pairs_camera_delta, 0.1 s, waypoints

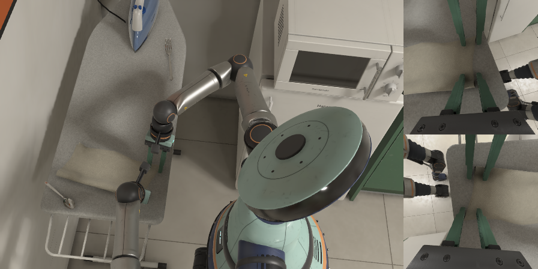R -149 104 1644, -18 74 65, -95 -29 7, 27. L -184 180 1601, 5 9 100, 95 30 -7, 28. Camera 2326, 7 -56 -82

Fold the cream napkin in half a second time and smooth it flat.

R: position x=-3 y=+9 z=+13 rotation rx=+0.0 ry=+0.0 rz=+0.1 | L: position x=+0 y=+2 z=+3 rotation rx=+0.0 ry=-0.1 rz=+0.0 grip=-1
